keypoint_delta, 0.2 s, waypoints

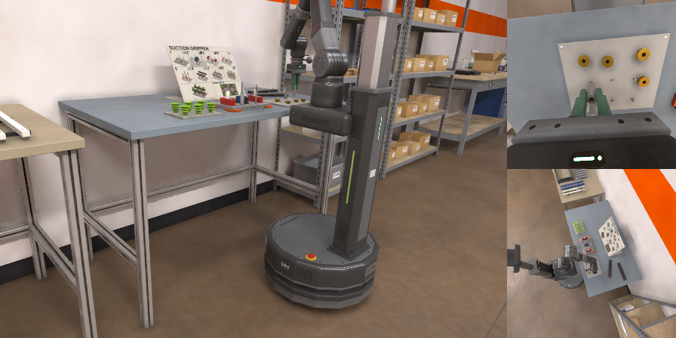R 232 224 2004, 0 100 0, -72 0 -70, 17. Base. Camera 1153, 1 33 94, 100 -5 0

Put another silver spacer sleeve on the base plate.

R470458465488499489512499513 B500500500
